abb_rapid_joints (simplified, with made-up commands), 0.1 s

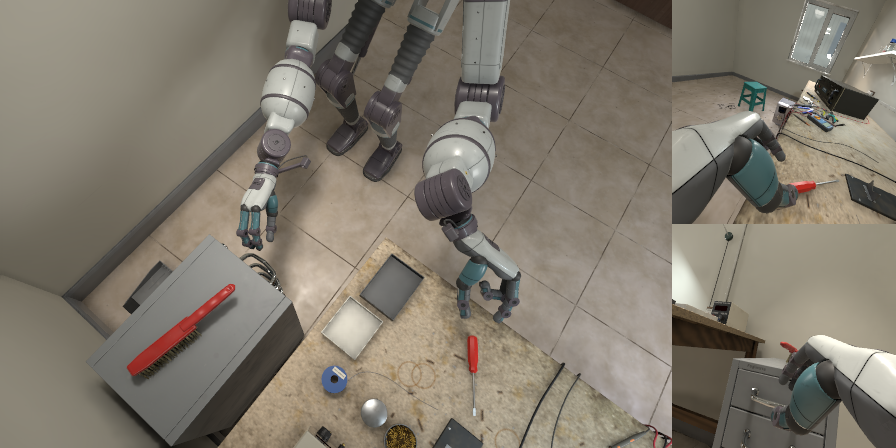R joints 30 -1 -26 83 70 1 -47, 710 137 75, 57 52 -64, 74 1 67, 38, tips 22 29 153, 30 87 155, 6 87 154. L joints 29 18 20 115 -31 -87 115, 591 653 292, 64 39 -66, 53 -85 0, 26, tips 22 -26 153, 22 -90 155, 8 -55 93. Torso joints 408. Camera 903 507 1146, -30 -21 -93, -62 78 2
T_ROB_R: MoveAbsJ [30.1,-0.8,-26.0,82.7,69.6,0.9,-47.2], v10, fine, tool0;
T_ROB_R: g_MoveTo 38.2;
T_ROB_R: Set_thumb [21.5,28.6,153.4];
T_ROB_R: Set_index [29.7,87.1,154.9];
T_ROB_R: Set_middle [5.9,87.3,154.5];
T_ROB_L: MoveAbsJ [28.6,17.7,20.1,114.6,-31.4,-86.8,115.4], v10, fine, tool0;
T_ROB_L: g_MoveTo 26.4;
T_ROB_L: Set_thumb [21.6,-25.7,153.3];
T_ROB_L: Set_index [22.0,-90.2,154.7];
T_ROB_L: Set_middle [8.4,-54.7,93.2];
Set_torso [408.1];

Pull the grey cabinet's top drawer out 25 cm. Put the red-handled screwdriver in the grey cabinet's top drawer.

T_ROB_R: MoveAbsJ [33.6,1.2,-30.6,78.9,70.6,5.3,-44.1], v200, fine, tool0;
T_ROB_R: Set_thumb [21.5,28.9,153.4];
T_ROB_R: Set_index [29.7,87.3,154.9];
T_ROB_R: Set_middle [5.9,87.5,154.5];
T_ROB_L: MoveAbsJ [29.7,17.9,20.1,111.5,-31.5,-84.8,116.2], v150, fine, tool0;
T_ROB_L: Set_thumb [21.7,-25.9,153.3];
T_ROB_L: Set_index [21.8,-90.5,154.7];
T_ROB_L: Set_middle [9.1,-54.7,92.8];
